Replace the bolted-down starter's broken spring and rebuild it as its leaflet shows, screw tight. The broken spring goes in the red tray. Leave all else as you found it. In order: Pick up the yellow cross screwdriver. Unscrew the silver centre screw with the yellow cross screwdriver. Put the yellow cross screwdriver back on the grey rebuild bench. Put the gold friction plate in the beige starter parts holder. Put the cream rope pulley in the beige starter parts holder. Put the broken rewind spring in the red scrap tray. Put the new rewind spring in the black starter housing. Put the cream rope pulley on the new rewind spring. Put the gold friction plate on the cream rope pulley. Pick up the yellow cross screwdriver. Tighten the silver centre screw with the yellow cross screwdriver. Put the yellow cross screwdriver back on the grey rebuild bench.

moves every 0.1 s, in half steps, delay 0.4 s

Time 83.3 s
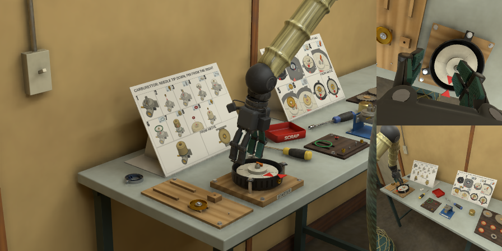C520 R545673678488599504569505572071e631530707

R500526498500500500500
hold
R500504500
hold
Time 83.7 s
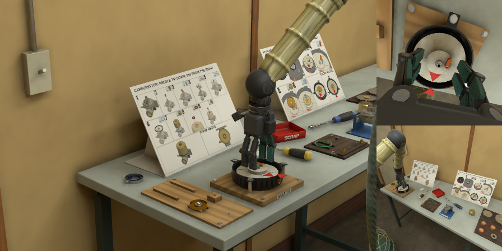C520 R552681685500600500569500572071e632538713

R500498498500500500460
R500498498500500500460
R500500500500500500460
R500500500500500500460
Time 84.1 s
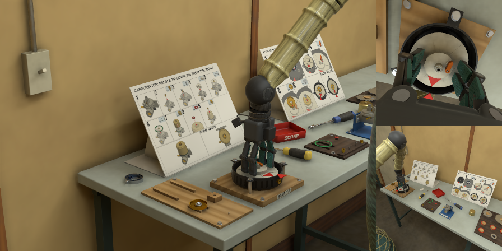C520 R552685685500600500569500572071e630540714

R500500500500500500490
R500500500500500500490
R500500500500500500490
hold
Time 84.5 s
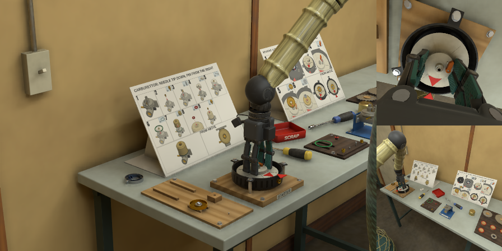C520 R552685685500600500569500572054e630539714

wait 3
R500484500
R500466500
R500446498
R496436499e533476494
R470436493e513482492
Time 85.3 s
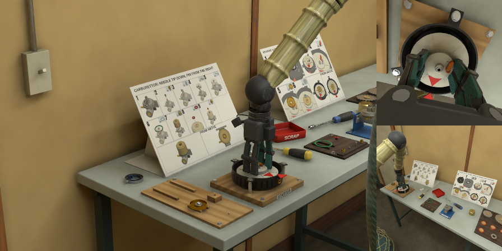C520 R552684685500600500569500572054e630539714

R441448487e479490486
R413470482e443502480
R398488479e421514480
R394498477e414520478
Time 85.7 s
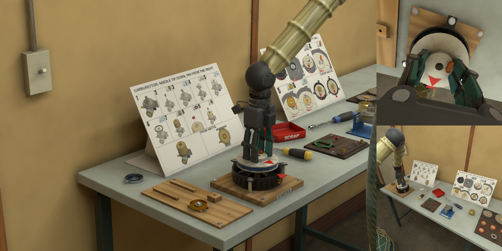C520 R551673685500600500569500572054e636535713

R394500479e416524477
R394502479e416528475
R392504478e416530473
R392508478e417536471
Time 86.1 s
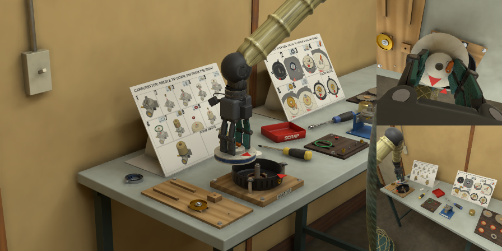C520 R532667681501600500569499572054e626535709

R396514479e421540470
R411532482
R432554486
R462572493
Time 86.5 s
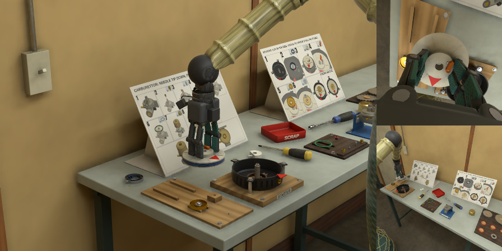C520 R509668676501600500569499572054e607541703

R488578500
R500562502
R502540502500500502518
R502518500
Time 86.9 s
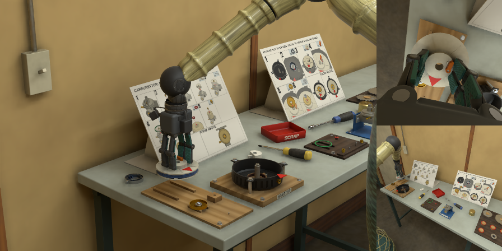C520 R491677673501600500569499572054e590551698

hold
hold
hold
hold
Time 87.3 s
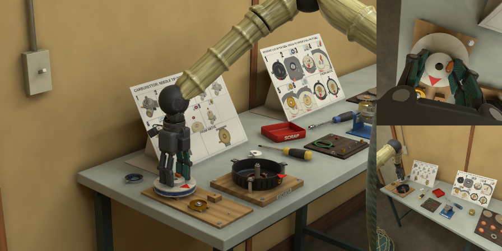C520 R491689673500600500569500572060e585558697

R500484500
R502464500500502500500e515482503
R510444500501508504500e529464505
R525436503501518508500
R549450509501536516500
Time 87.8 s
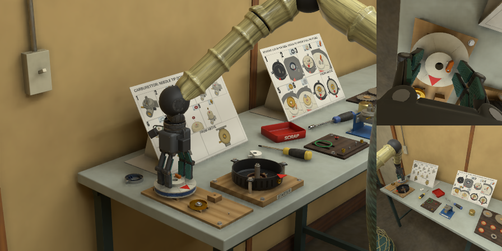C520 R491689673500600500569500572072e585559697

R568470514500550522500
R578482516501556526500
R580482515501558526500
R582486513498560521500
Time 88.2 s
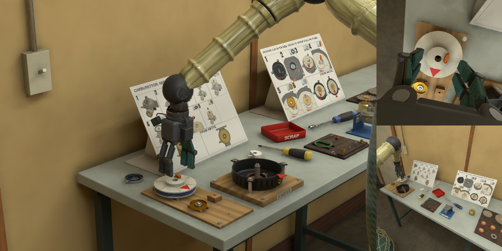C520 R493678674497600501574502567072e591551697

R584488515497564515497
R587494518493564507500
R587498520491564498500
R585504519486562488500e530484507
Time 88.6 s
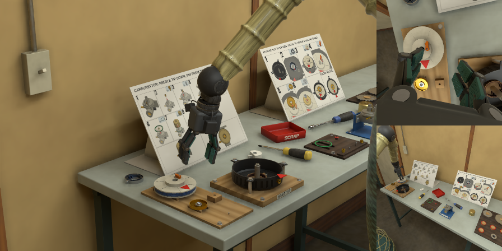C520 R509673677479598506593518533072e603530690

R583508517482560481500
R582510515480560479500
R580514513480558479500
R563530508483546483500
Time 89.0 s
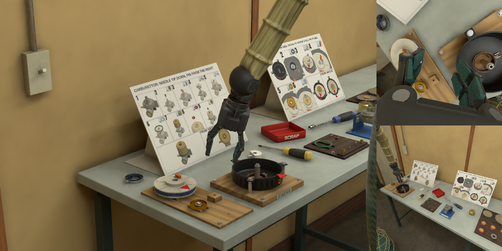C520 R528671681477596513596525486069e605513671

R546552506487532486500
R523570504492518491500
R504574501
R500558498
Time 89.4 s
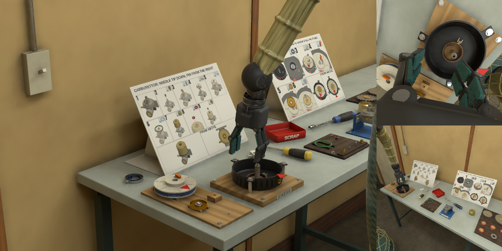C520 R546673684494600506582509443069e615514681

R500536498500500500460
R502516500500500500460
R502504500500500500460
R500500500500500500460
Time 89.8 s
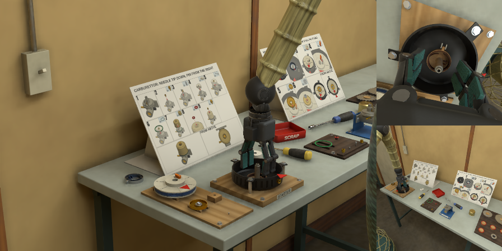C520 R552687685500600500572500430069e608522686

R500500500502500500490
R500500500500498500490
R500500498500498500490
hold
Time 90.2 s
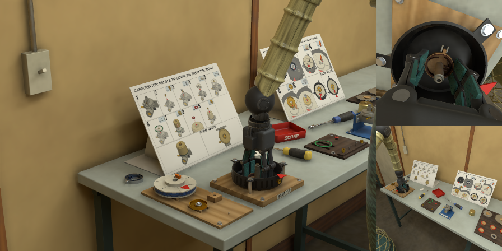C520 R552692685500600500572500430055e604525686

hold
hold
hold
R500480500
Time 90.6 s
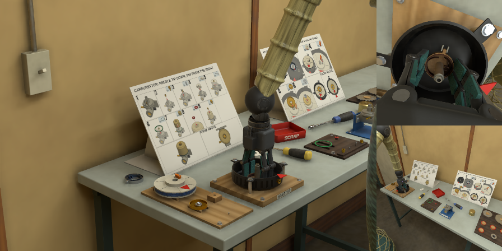C520 R552692685500600500572500431055e604525686

R500458500
R502438498
R502428502500502502500
R506426519503512506500
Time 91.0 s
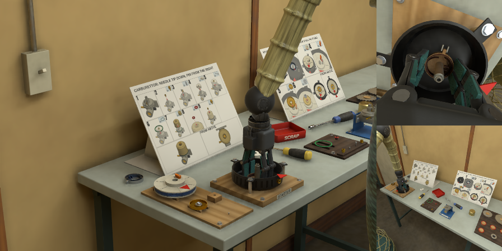C520 R552692685500600500572500431055e604525686

R512432542507522513500
R519460570512536522500
R528486594516548530500
R530498606516554530500
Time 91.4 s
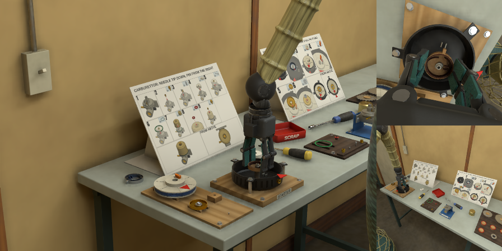C520 R552680685500600501572501430055e614518685

R533498610513556526500
R533498612508556521500
R533498610503556516500
R533500612498556513500
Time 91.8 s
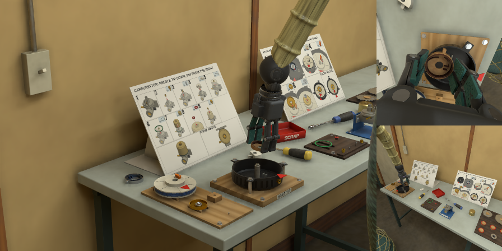C520 R556671700485598510551516415055e621508677

R533500610496554511500
R535500609494554511500
R537500609494554509500
R535500609492554510500
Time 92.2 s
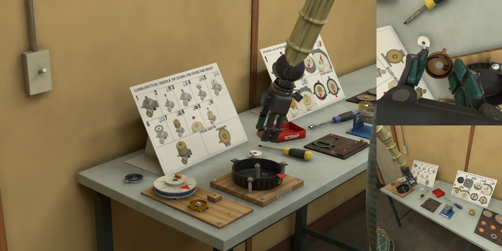C520 R564670723477595523509526404055e618508674

R533502608491554508500
R535506607487556505500
R534510605480556500500e528546564
R534514604472554493500
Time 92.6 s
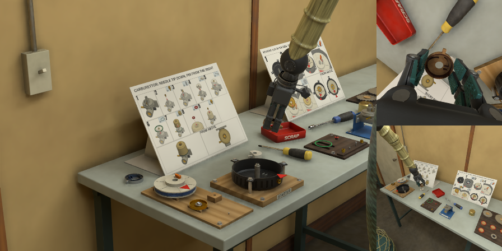C520 R571670747480594527468520407055e624512685

R535518599468552490500
R529520586468546492500
R521524567474536493500
R514532540485522495500
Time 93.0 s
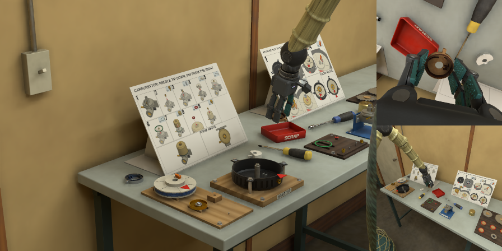C520 R579671770488596524432509427055e631520698

R505538517
R500524502500502500500
hold
hold
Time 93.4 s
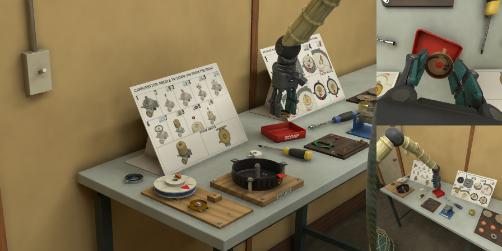C520 R585676789499600503412500453055e632536712

hold
hold
hold
R500528500
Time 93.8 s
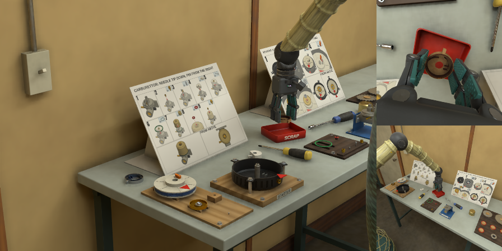C520 R586682792500600500410500457055e631541716

R500554500
R500560500
R500544500
R501530496
